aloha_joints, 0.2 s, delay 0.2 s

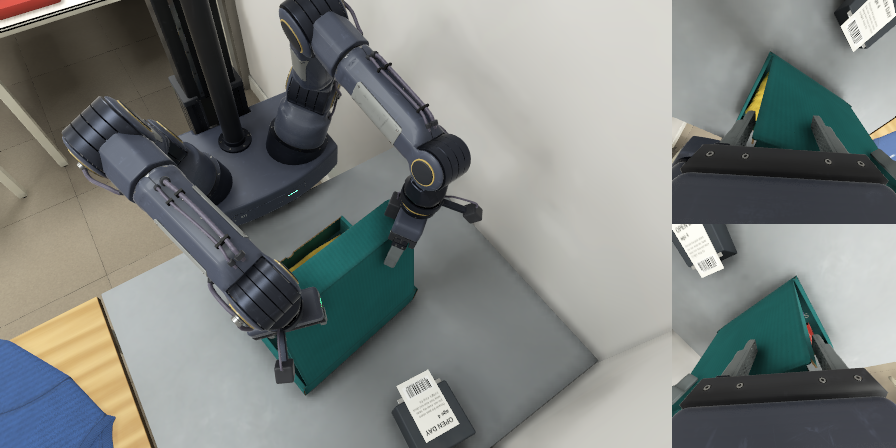R joints -16 41 -4 62 -8 84 32, 558 -119 276, -7 15 -99, -31 -94 -12, 79. L joints -47 44 -59 75 26 80 28, 519 121 277, -2 -16 -99, 59 -80 12, 81. Torso joints 474. Base. Camera 781 -181 985, -43 27 -86, 52 85 0
[-0.826, 0.763, -1.034, 1.314, 0.453, 1.403, 0.485, 0.73, -0.272, 0.708, -0.071, 1.073, -0.134, 1.471, 0.563, 0.72, 0.474, 0.000, 0.000, 0.000]

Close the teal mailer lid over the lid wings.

[-0.948, 0.673, -1.083, 1.532, 0.460, 1.235, 0.435, 0.73, -0.252, 0.583, -0.056, 1.310, -0.115, 1.306, 0.535, 0.72, 0.474, 0.000, 0.000, 0.000]
